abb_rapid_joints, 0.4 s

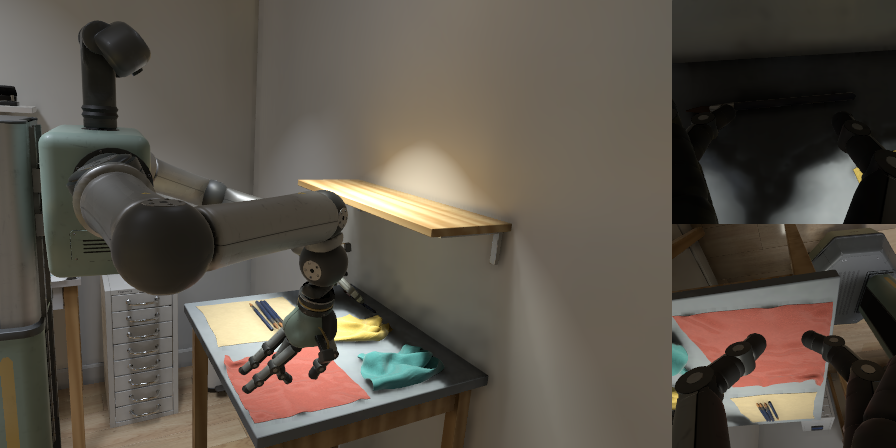R joints 114 88 -115 125 -81 12 -52, 366 -372 109, -1 25 -97, -100 0 1, 30, tips 0 -25 145, 23 103 129, 0 23 147, -23 98 133. L joints 66 34 -81 90 -40 -50 -159, 723 127 42, 72 -3 -69, -8 -100 -3, 85, tips 0 52 145, 23 -97 134, 0 -50 147, -23 -98 133. Torso joints 696. Base. Camera 72 -1086 560, 42 88 -22, 91 -42 7
T_ROB_R: MoveAbsJ [114.3,87.6,-114.6,125.4,-80.7,12.4,-51.6], vmax, fine, tool0;
T_ROB_R: g_MoveTo 30.4;
T_ROB_R: Set_thumb [0.0,-24.9,144.9];
T_ROB_R: Set_index [23.0,102.8,129.1];
T_ROB_R: Set_middle [0.0,23.2,146.8];
T_ROB_R: Set_ring [-23.0,97.9,133.3];
T_ROB_L: MoveAbsJ [65.8,33.9,-80.9,89.9,-40.1,-49.6,-159.0], vmax, fine, tool0;
T_ROB_L: g_MoveTo 84.7;
T_ROB_L: Set_thumb [0.0,52.1,145.2];
T_ROB_L: Set_index [23.0,-96.5,134.4];
T_ROB_L: Set_middle [0.0,-50.4,146.6];
T_ROB_L: Set_ring [-23.0,-98.2,133.0];
Set_torso [696.0];
Set_base [0.0,0.0,0.0];

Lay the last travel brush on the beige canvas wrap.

T_ROB_R: MoveAbsJ [114.1,87.6,-114.7,125.4,-80.5,12.2,-51.7], vmax, fine, tool0;
T_ROB_R: g_MoveTo 30.6;
T_ROB_R: Set_thumb [0.0,-24.6,144.8];
T_ROB_R: Set_index [23.0,102.5,129.5];
T_ROB_R: Set_middle [0.0,23.1,146.8];
T_ROB_R: Set_ring [-23.0,102.5,128.6];
T_ROB_L: MoveAbsJ [68.4,31.6,-83.8,86.0,-40.0,-47.0,-157.6], vmax, fine, tool0;
T_ROB_L: g_MoveTo 85.1;
T_ROB_L: Set_thumb [0.0,51.6,145.2];
T_ROB_L: Set_index [23.0,-101.3,129.9];
T_ROB_L: Set_middle [0.0,-50.0,146.6];
T_ROB_L: Set_ring [-23.0,-102.4,129.0];
Set_torso [697.1];
Set_base [0.0,-0.1,0.0];
